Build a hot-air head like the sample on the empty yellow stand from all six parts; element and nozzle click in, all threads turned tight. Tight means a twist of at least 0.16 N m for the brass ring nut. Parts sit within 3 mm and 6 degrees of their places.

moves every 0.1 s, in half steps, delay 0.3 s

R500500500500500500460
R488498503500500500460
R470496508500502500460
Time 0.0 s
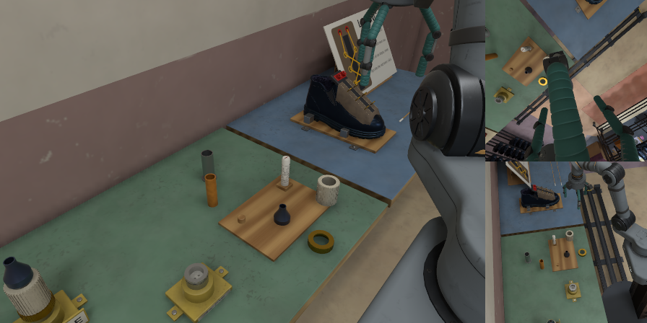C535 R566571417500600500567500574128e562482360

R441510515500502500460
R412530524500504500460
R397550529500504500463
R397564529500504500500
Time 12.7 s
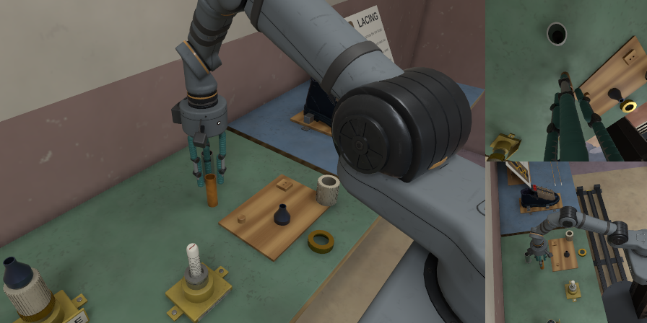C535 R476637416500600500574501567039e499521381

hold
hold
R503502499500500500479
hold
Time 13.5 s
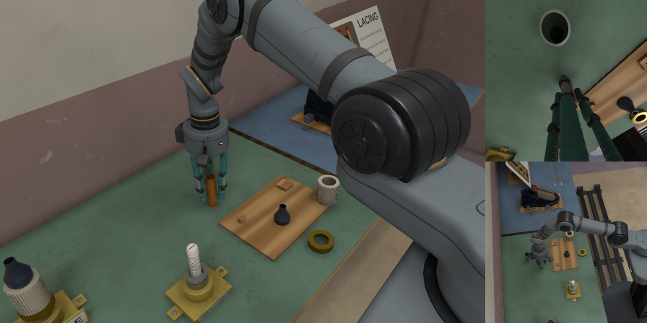C535 R476647416499600500574501567033e498528383

R501452498
R500420489
R501398474
R498394451499498497500
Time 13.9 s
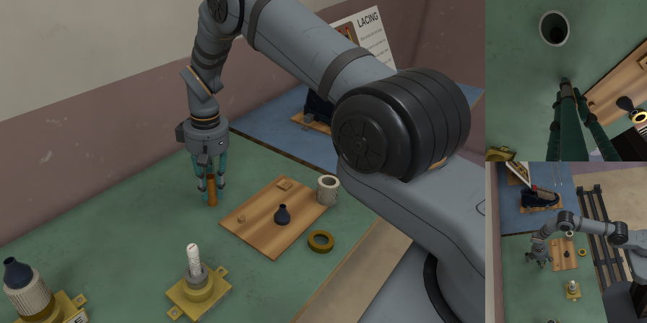C535 R476645416499600500574501567026e498527383

R498404427
R497420409
R496434395
R497448385496498498500
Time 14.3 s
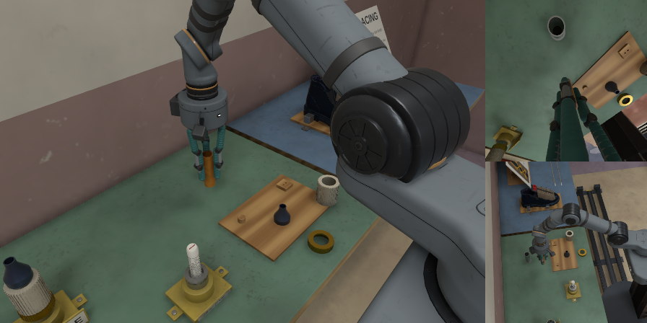C535 R476622408499600501574500567025e502504371

R497458380
R496470378
R496480378499498497500
R496490386
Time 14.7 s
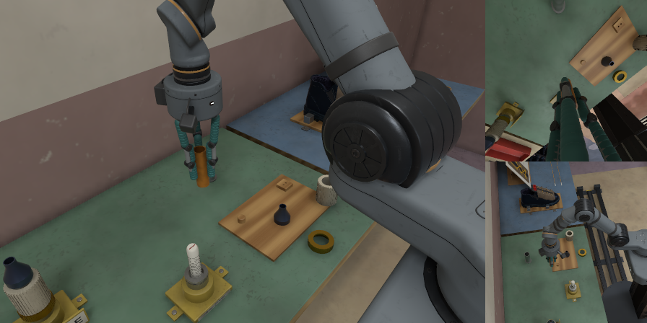C535 R475609389499600501573500568025e503493358

R498498403
R500508436
R499514469
R498514490
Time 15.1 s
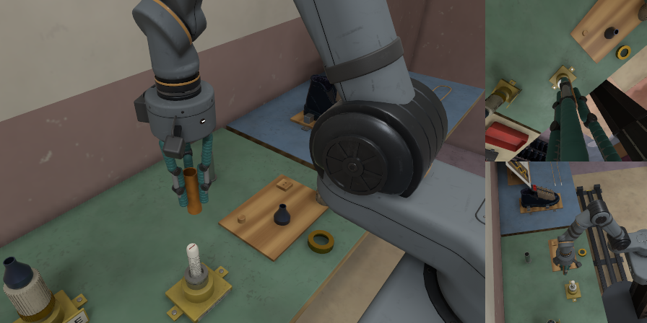C535 R474604363499600502573499569025e504484340

hold
R500504500
hold
hold
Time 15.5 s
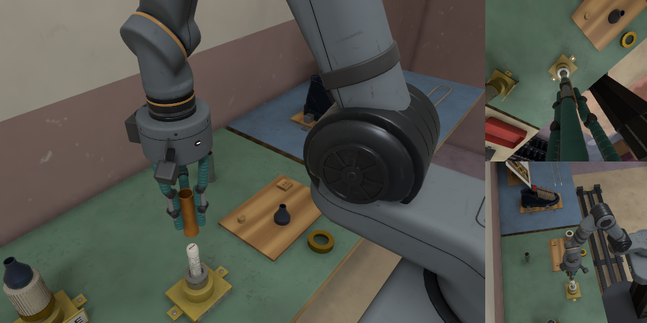C535 R474606354500600501573500569025e502484335

hold
R500506496
R500512489
R499518487499500502500
R499520488
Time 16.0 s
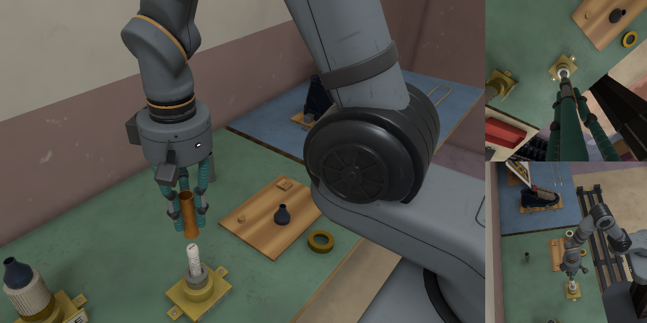C535 R474607354500600501573500569025e501484336

R501516494
R501514498
R501518498
R500524500
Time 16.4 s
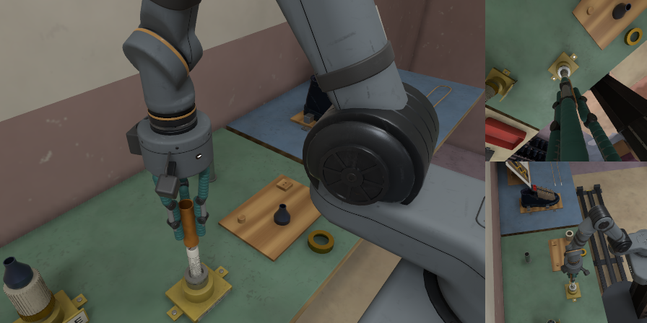C535 R474611351499600500573500569025e499485336

R499532502
R500542500
R500548500
R500550500
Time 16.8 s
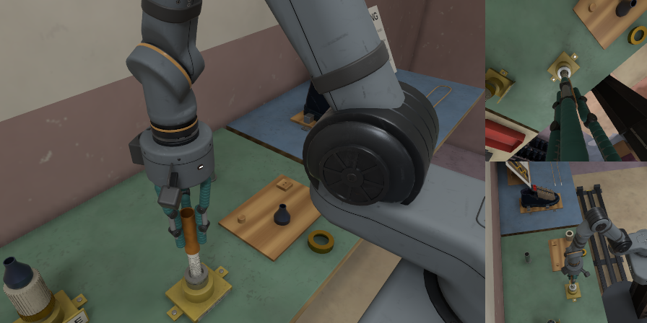C535 R474615351499600500573501569025e496487338

R500542500
R500534500
R500524500
R500518500
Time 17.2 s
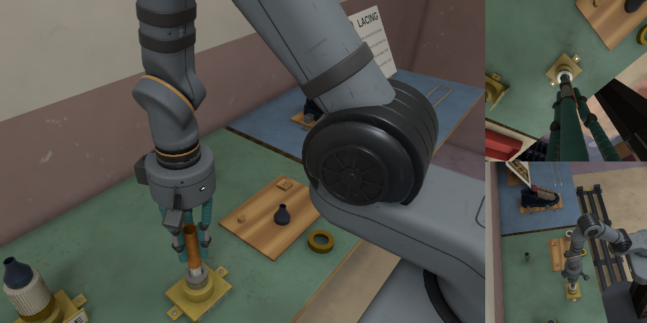C535 R474625351499600500573501569025e488494343

R500510500
hold
hold
R500506500e506508505
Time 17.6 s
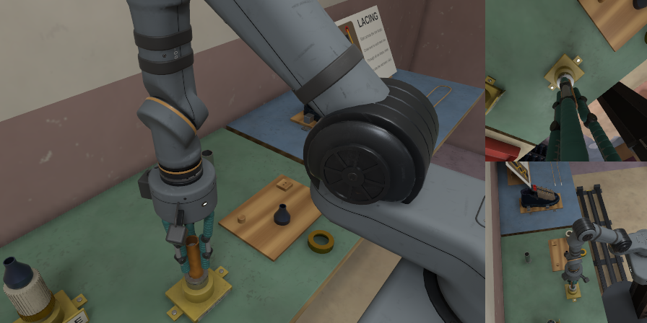C535 R474631351499600500573500569025e483499345

R500514500
R500512500
R498506499
R498504499
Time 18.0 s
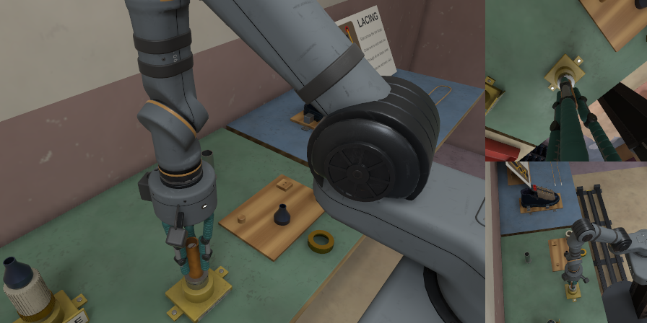C535 R474632351499600500573500569025e483500346

hold
hold
R498502499498502499513
hold
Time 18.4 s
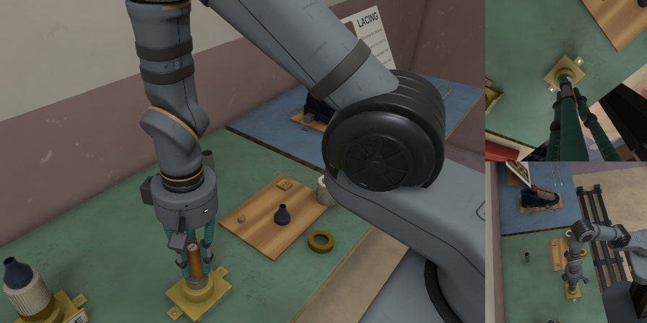C535 R474634351499600500573500569025e483502346

R500502500500502500500
hold
hold
hold
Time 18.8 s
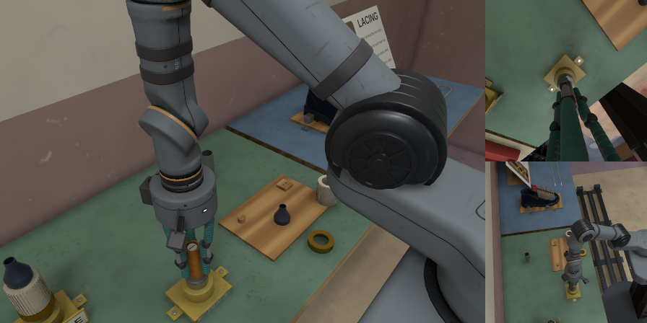C535 R474634351500600500573501568029e483502347

hold
R500478500500500500527
R500452500500498500500
R500424500502494501500
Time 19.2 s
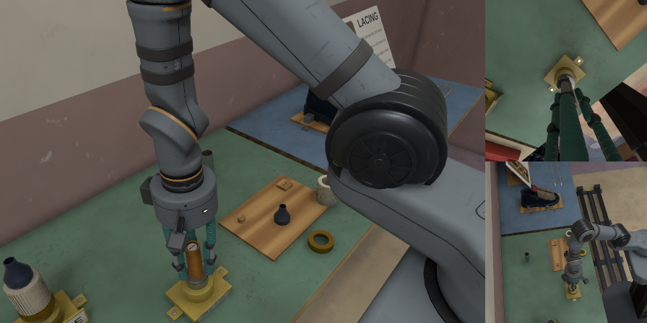C535 R474634351499600500574501568039e484502347

R502410505504492502500
R502430529504492500500
R501462557503492499500
R496486592503492499500
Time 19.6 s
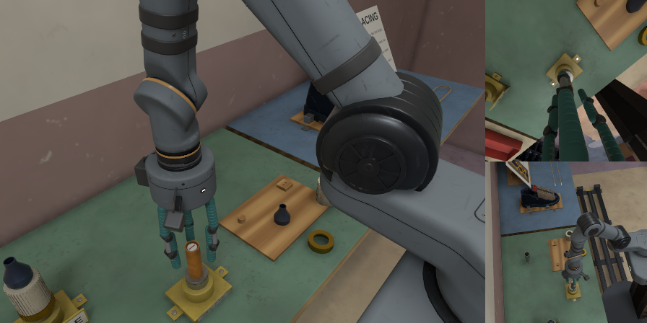C535 R474621351498600501572501570059e490493343

R496500617502490501500
R498506626502490501500
R500506627504490502500
R499510624505490502500
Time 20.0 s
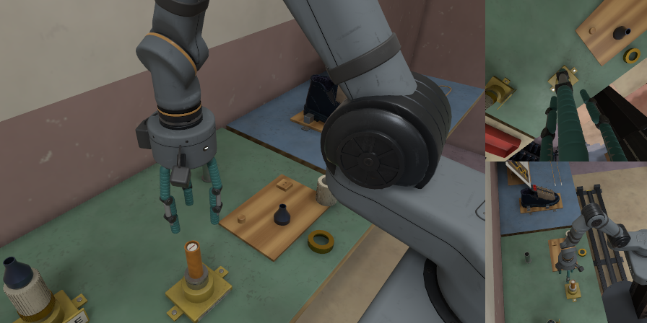C535 R473614366498600503567499574066e500488345

R498512626505490502500
R496514625505490502500
R496516625508490501500
R497520624507490503500
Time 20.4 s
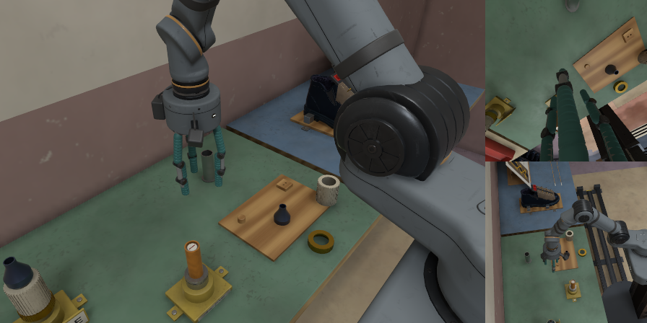C535 R473616397497600504560499580066e503499365

R498522622505490502500
R498526613505490502500
R495530599505492502500
R497530566505494502500
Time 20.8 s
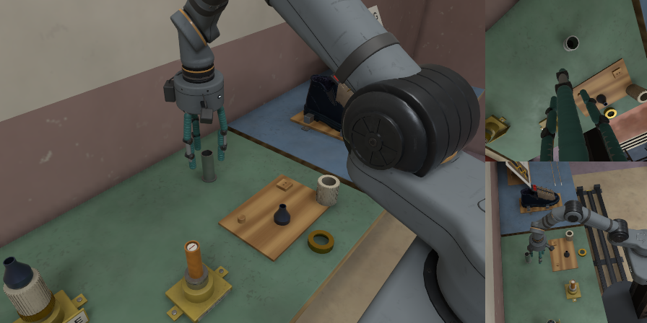C535 R473620421496600506555497584066e504509376

R496524533
R497514512
R497508503
R496506500
